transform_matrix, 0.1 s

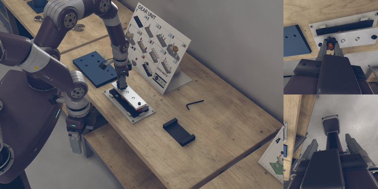R 285 -26 337, 0 0 -100, 0 -100 0, 94. L 240 525 89, 0 0 -100, 50 -87 0, 27. Base. Camera 659 -737 1256, -18 71 -68, 97 25 0
right matrix: 1.000 0.000 -0.001 0.285 0.000 -1.000 -0.002 -0.026 -0.001 0.002 -1.000 0.337; gripper: 0.094
left matrix: 0.868 0.496 -0.002 0.240 0.496 -0.868 0.002 0.525 -0.001 -0.003 -1.000 0.089; gripper: 0.027
base: 0.000 0.000 0.000

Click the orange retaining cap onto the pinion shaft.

right matrix: 1.000 0.000 -0.002 0.285 0.000 -1.000 -0.001 -0.026 -0.002 0.001 -1.000 0.337
left matrix: 0.868 0.496 -0.001 0.240 0.496 -0.868 0.004 0.525 0.001 -0.004 -1.000 0.103
